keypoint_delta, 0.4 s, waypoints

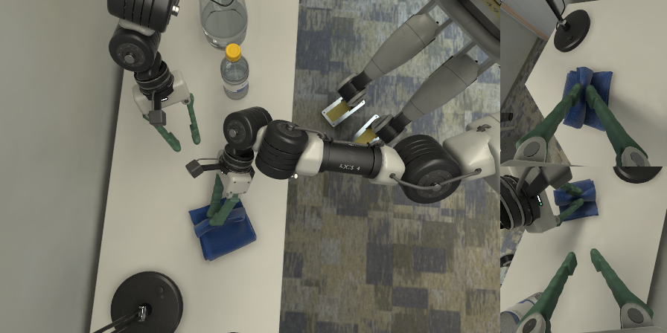R -140 753 161, 19 85 -49, -93 0 -37, 30. L -74 804 -11, -30 66 -69, -32 61 73, 8. Camera 859, 1 99 13, 100 -1 0

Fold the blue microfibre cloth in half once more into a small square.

R495473534500499501500499501 L499509505503493492500498499
